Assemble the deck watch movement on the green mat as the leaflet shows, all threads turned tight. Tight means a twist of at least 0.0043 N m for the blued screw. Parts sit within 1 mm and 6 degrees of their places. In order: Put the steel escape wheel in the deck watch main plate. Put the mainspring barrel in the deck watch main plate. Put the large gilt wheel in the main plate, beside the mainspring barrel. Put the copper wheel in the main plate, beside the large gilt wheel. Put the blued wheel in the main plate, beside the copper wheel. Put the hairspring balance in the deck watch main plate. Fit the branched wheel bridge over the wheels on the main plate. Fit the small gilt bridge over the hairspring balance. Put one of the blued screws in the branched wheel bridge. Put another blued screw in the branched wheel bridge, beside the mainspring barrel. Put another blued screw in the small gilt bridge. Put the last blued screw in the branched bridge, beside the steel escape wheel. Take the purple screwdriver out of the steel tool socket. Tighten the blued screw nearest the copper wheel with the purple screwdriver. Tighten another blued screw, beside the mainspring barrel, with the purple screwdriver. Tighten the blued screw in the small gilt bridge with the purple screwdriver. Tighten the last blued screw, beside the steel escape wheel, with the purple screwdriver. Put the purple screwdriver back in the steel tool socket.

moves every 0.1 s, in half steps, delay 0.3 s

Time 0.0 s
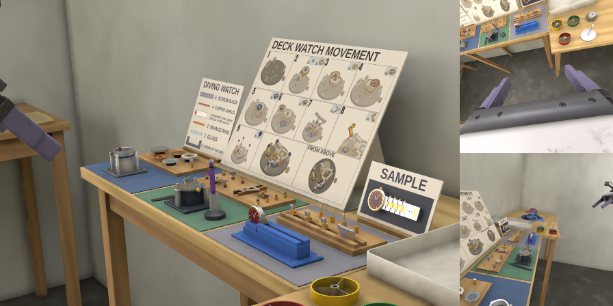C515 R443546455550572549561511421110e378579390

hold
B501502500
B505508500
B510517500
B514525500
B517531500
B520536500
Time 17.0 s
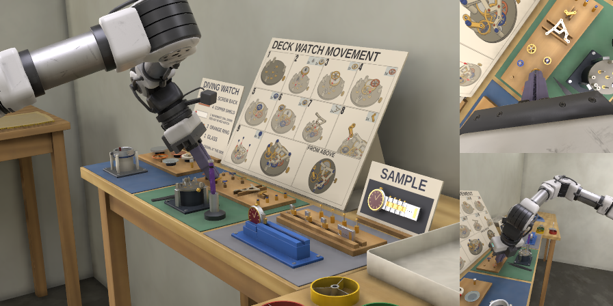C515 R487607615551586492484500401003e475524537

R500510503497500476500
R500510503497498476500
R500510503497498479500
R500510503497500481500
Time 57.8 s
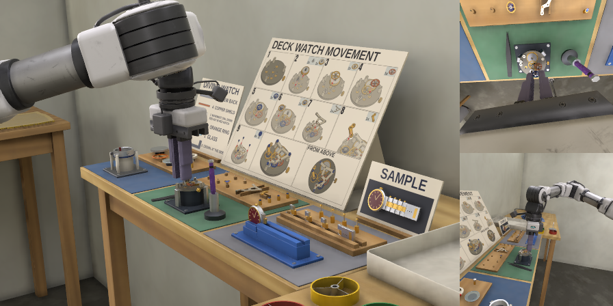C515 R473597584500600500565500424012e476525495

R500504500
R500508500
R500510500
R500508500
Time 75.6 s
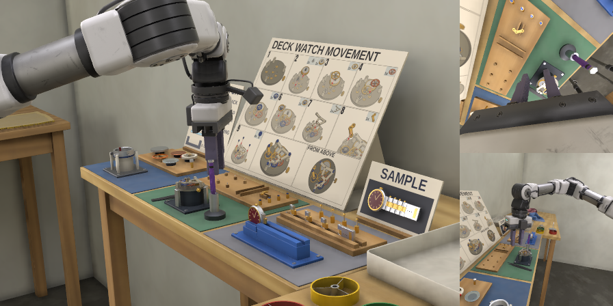C515 R492597590500600501470501405029e476522501

R554522501502534499500
R548528500500532500500
R534530499500524500500e508524512
R518528500500514500500e505522503
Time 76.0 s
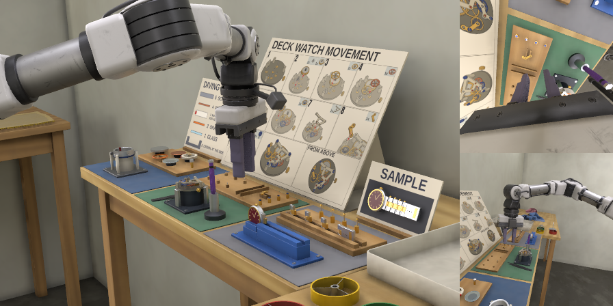C515 R504600590500600501446501416029e477524504

R507516502
hold
R500500500
hold
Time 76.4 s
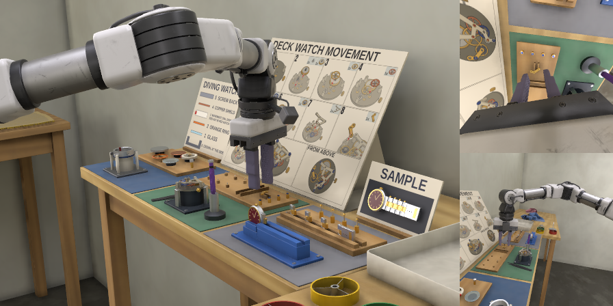C515 R509605590500600501436500423029e479528506

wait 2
R500502500
R499504498500498500500
R499508498
R500510500
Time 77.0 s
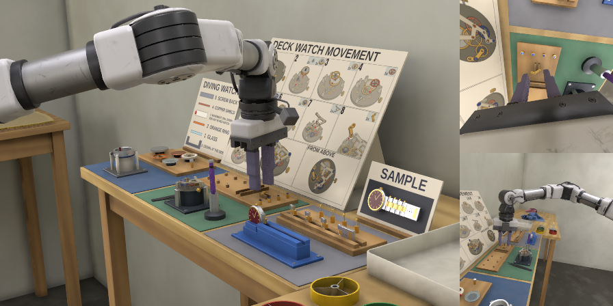C515 R509605590500600501436501423029e479528506

R500510500
R500508500
R502506499
R500504500
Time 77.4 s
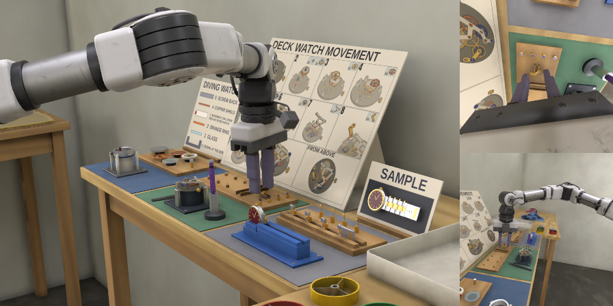C515 R509607590500600501437500423029e479529506

R500502500
hold
R500500500500500500487
hold
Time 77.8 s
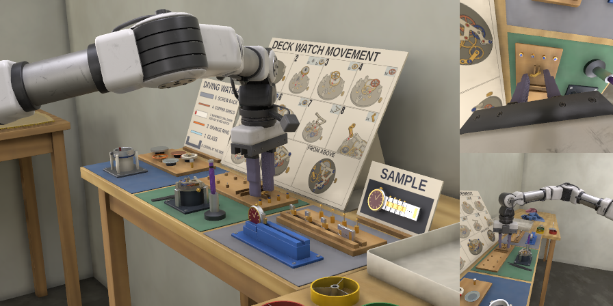C515 R509608590500600501437500423029e479530506

hold
hold
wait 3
R500500500500500500493
hold
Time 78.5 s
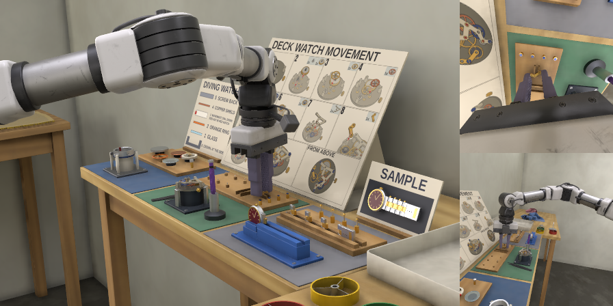C515 R509608590500600501437500423021e479530506

hold
R501492502500500500504
R500480500
R487466501
R467460502
R440462507
R416468510
R403478510
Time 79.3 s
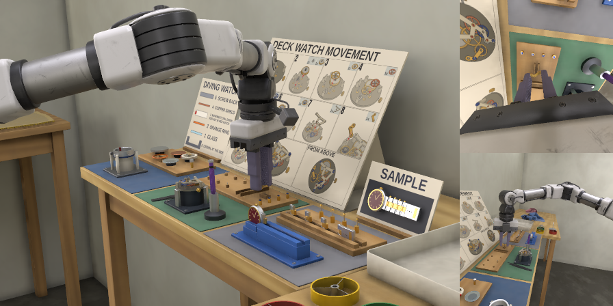C515 R507603590500600501437501423021e478526505

R400488510
R410498509e498496501
R422504507e506520500
R443508507e508526501
